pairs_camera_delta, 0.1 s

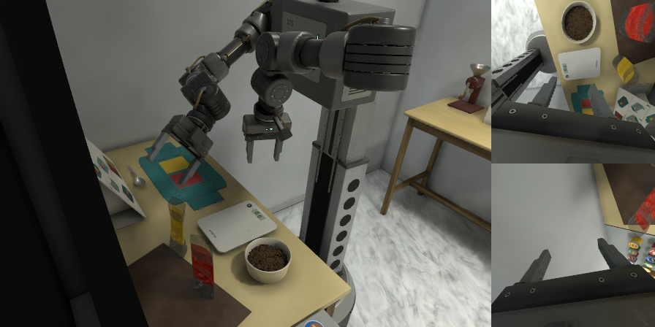R -181 13 822, -47 81 -35, 60 58 54, 90. L 46 -18 918, -5 74 67, -98 8 -17, 60. Base. Camera 808, 3 -84 -54

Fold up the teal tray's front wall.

R: position x=+1 y=+0 z=+0 rotation rx=+0.0 ry=+0.0 rz=+0.1 | L: position x=+1 y=+0 z=+0 rotation rx=+0.0 ry=+0.0 rz=+0.0 | base forward=+0 left=+0 turn_left=-6.2
